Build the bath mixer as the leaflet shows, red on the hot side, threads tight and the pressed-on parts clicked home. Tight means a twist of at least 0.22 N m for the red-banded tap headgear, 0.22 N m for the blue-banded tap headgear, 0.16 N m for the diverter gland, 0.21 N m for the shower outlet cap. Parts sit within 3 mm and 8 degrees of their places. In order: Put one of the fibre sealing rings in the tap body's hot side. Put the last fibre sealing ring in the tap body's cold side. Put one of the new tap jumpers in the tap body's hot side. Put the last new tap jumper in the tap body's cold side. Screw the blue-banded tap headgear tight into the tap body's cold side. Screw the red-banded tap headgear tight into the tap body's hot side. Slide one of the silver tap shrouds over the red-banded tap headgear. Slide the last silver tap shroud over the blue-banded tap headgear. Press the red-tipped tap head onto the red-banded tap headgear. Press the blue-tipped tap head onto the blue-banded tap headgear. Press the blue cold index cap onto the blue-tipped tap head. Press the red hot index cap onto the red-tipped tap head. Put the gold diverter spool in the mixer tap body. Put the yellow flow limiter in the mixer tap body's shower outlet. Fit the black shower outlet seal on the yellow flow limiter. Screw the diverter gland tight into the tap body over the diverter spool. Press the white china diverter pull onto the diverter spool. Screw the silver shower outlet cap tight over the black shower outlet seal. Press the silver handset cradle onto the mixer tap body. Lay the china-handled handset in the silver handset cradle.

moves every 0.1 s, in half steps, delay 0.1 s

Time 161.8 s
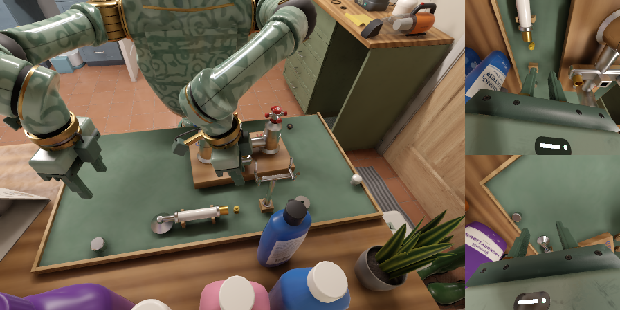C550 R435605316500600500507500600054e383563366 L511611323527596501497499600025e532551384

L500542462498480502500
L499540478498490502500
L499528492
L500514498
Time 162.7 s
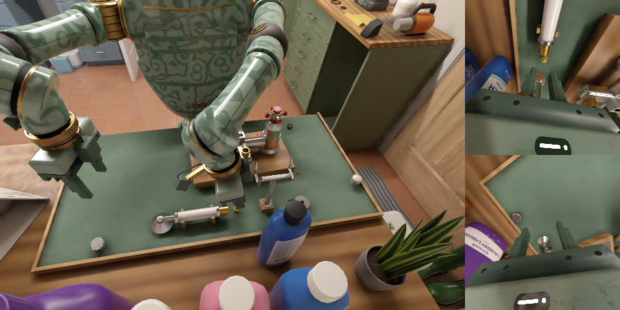C550 R435605316500600500507500600054e383563366 L512620317526597503487500599025e524562383

L500522500
L500532502
L500536502
L500530502
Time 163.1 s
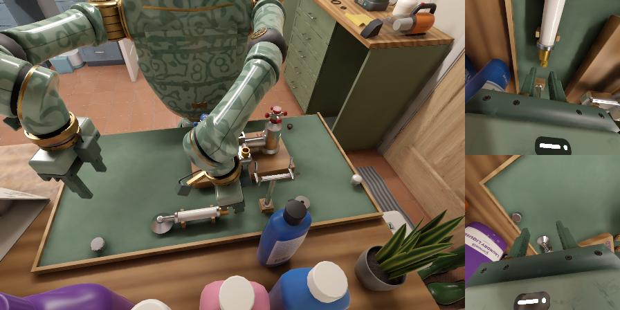C550 R435605316500600500507500600054e383563366 L512626317526597503487500599025e524565382

L500520502
L500510500
L500502500
hold
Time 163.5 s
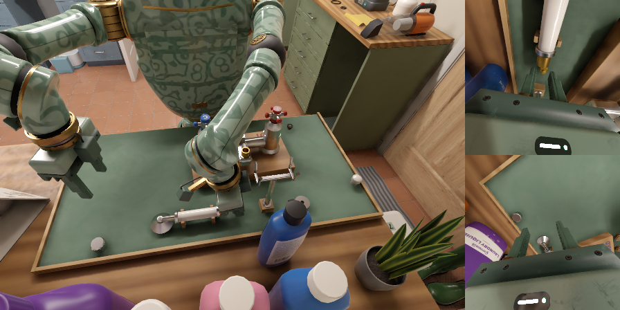C550 R435605316500600500507500600054e383563366 L512629317526597503487500599025e523567382

L500498502500500500475
hold
hold
hold
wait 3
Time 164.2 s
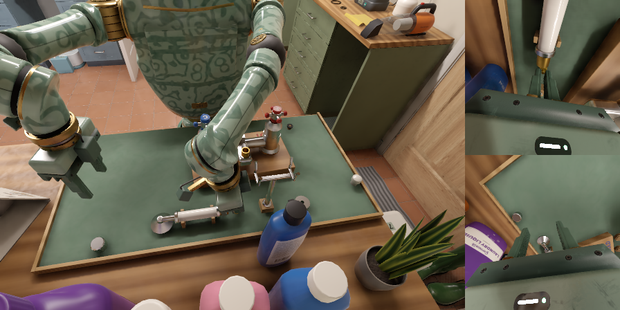C550 R435605316500600500507500600054e383563366 L512629317526597503487500599006e523567382

hold
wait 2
L500484502
L497464504
L489446517
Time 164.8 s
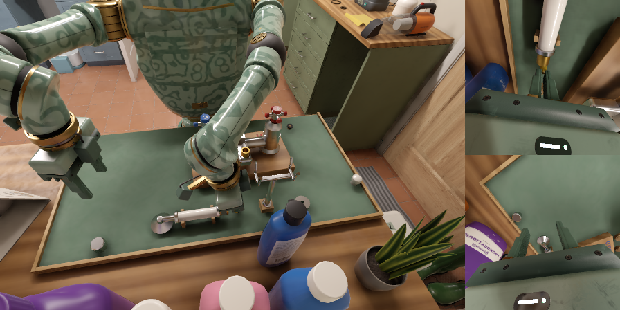C550 R435605316500600500507500600054e383563366 L511626317526597503487500599006e524565382

L479436533
L474430553
L473432569
L489440581
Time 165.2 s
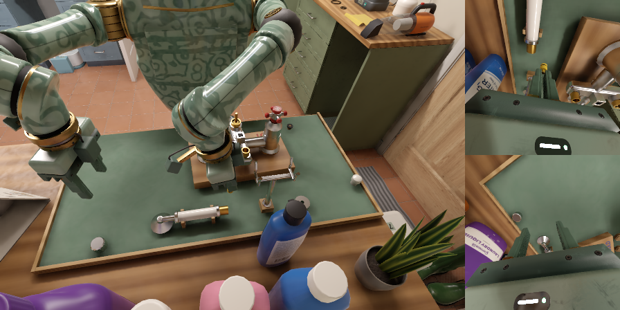C550 R435605316500600500507500600054e383563366 L506612327526597502488501599006e533550385

L511448587502498498500
L534462580e583462527
L550474567e579474526
L549486546
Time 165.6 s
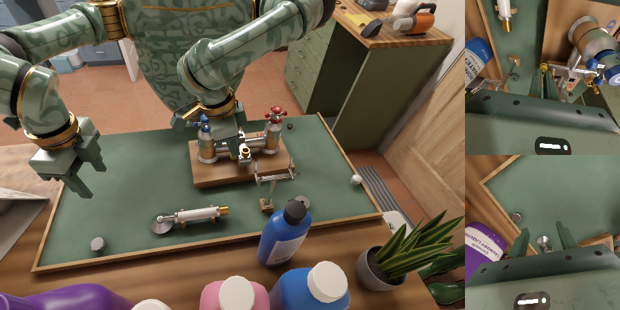C550 R435605316500600500507500600054e383563366 L511603344526596502487502599006e549540390

L536494530
L518498515
hold
hold
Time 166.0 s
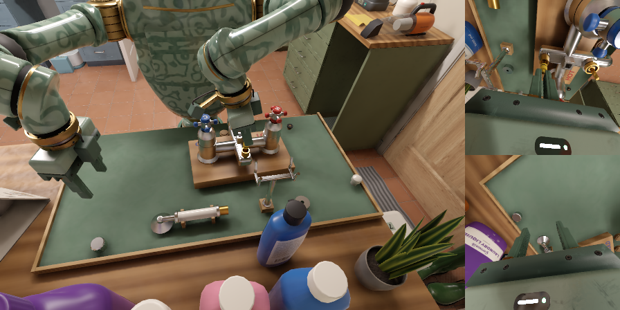C550 R435605316500600500507500600054e383563366 L516603348526596503487501599006e555539393

hold
L500508502496500501500
L500518502494500501500
L500520502
